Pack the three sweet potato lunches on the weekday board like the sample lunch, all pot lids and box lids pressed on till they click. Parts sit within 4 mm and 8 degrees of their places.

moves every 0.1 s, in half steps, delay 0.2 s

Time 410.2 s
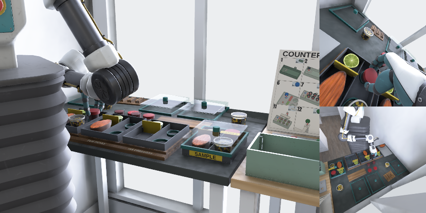C518 R435600560500600500546500589040t516518624i524573625m506573625r490543556l478542551e467554470

hold
Rt500507499i499496499m500496499
Rt501500500i500500501m500499500
Rt500498500i500502500m500502500
Rt500496500i500504500m500504500
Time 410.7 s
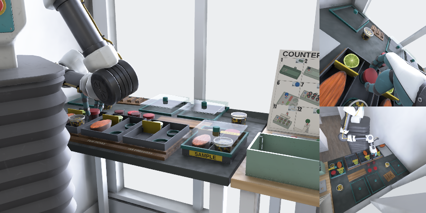C518 R435600560500600500546500589041t515518624i524573625m507574625r490543556l478542551e466554469

Rt499495500i500506499m500506500r500499502l500499501
Rt499497500r500497503l500499504
Rt500499500r500498506l500499503
Rt500501500r500499504l501499505
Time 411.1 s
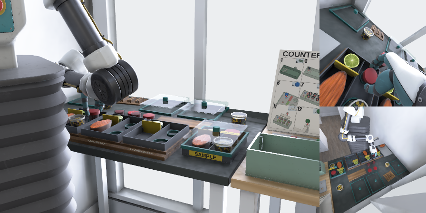C518 R435600560500600500546500589051t515513624i524579625m507579626r490542557l478541552e466554469

R498496500l501500503
R498494500r500500502l500500503
R498486500r500500502l500500502
R498474502500498500500r500500502
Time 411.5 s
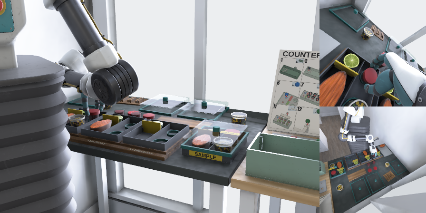C518 R435600560500600500546500589052t515513624i524580625m507580626r490540562l478540557e467554469

R495462512500496500500r500500502
R492454533500494498500r500500502
R486456561500494498500r500500502l501499501
R482466589500492500500
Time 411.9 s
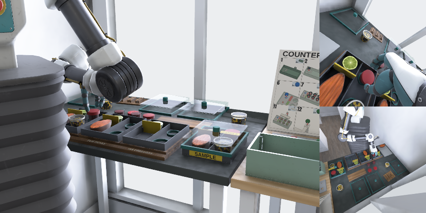C518 R435595561499600500545500589052t515513624i524580625m507580626r490540565l478540559e469553472

R477480610500492500500
R476490618500490500500
R476494620500490500500
R476496618502490500500
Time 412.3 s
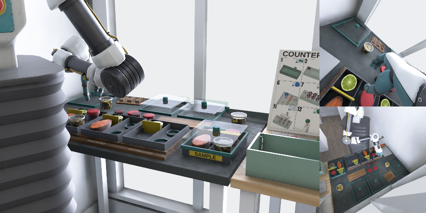C518 R432590578500600500540500591052t515513624i524580625m507580626r490540566l479539560e470554488

R478496618502492500500
R476498618502492500500
R478496620502490500500
R476498618502490500500
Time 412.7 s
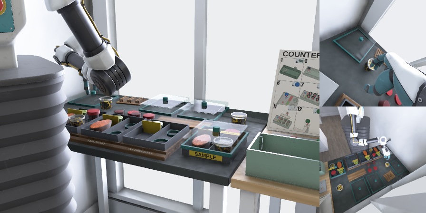C518 R428590598500600499535501594052t515513624i524580625m507580626r490540566l479539560e459557506

R476496618502490500500
R478496616502490500500
R479496610502490500500
R480498596502492500500
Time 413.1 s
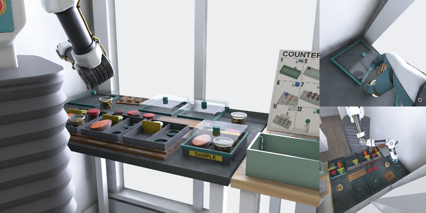C518 R424590621500600499529501596052t515513624i524580625m507580626r490540566l479539560e445556523

R483498579502494500500
R486498559
R492496537502496498500
R495496516
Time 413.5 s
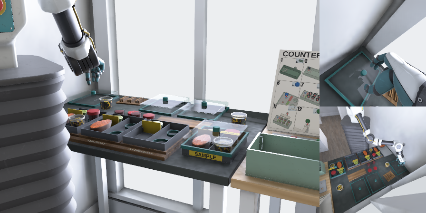C518 R420590642499600499524501597052t515513624i524580625m507580626r490540566l479539560e432548538

hold
hold
hold
hold
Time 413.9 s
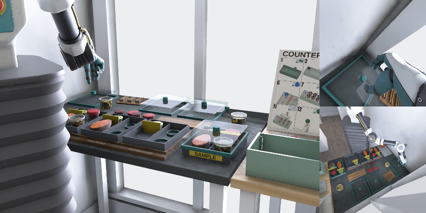C518 R420590646500600499522501598052t515513624i524580625m507580626r490540566l479539560e428545543

R500498496
R502496494
hold
hold
hold
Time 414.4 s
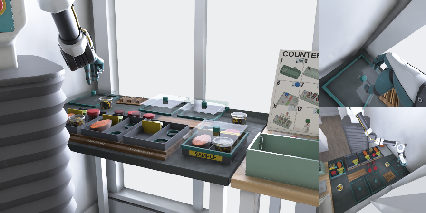C518 R420590646500600500522500598052t515513624i524580625m507580626r490540566l479539560e428545542

R502510498t500505500i500495500m500495500
R502524498
R502538498t500505500i500495500m500495500
R500542498t500504500i500496500m500494500
R500540498t500504500i500496500
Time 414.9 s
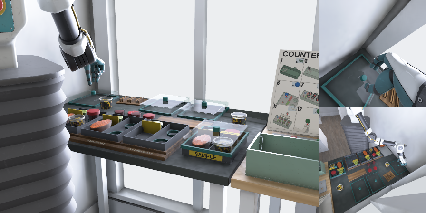C518 R420592646500600499522500597045t515517624i524577625m507577626r490540566l479539560e428545542

R500534498i500496500
R500524498i500499500m500498499
R500518496t500511498i499495499m499494498r500500498l500500498
R500508496t500504499i499498500m500497499r500500499l500500499
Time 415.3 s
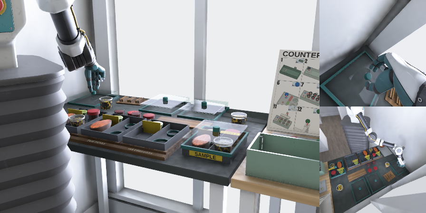C518 R420601646500600499522501598035t515521624i524572625m507571626r490540566l479539560e426545542

Rt501513497i499494499m500494498r500501498l500501498
Rt500496501i500502501m500504501r500500501l500500501
Rt499494502
Rt499492502
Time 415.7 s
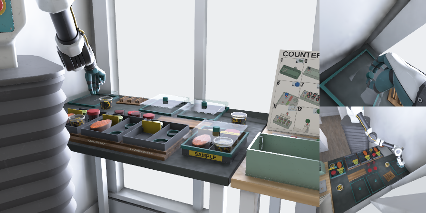C518 R421604646500600500522500598023t516529623i523568625m506566624r490540565l479539558e425545542

hold
Rt500505500i501495500m500495500
Rt500511500i500489500m500489500
Rt500506500i500492500m500492500
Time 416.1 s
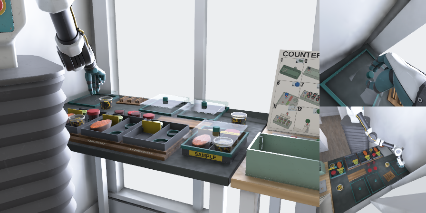C518 R420603646500600500522500598031t515524624i523570625m506570625r490540566l478539559e425545542

R500498498t501508498i499498499m500499499r500500499
Rt501511496i499497498m500499498r500500497l501500497
Rt502516494i499494497m500496497
Rt501513496r500500497
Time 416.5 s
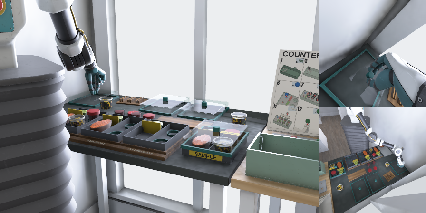C518 R421603646500600499522500598017t515531624i523563625m506563624r490540565l479539559e425545543

R498488498t501513496i499491498m500495499r500500497l501501497
R498476498
R498460498r500500497l500500498
R500448498502502500500t502514496i498491497m499494498r500501497l500500498
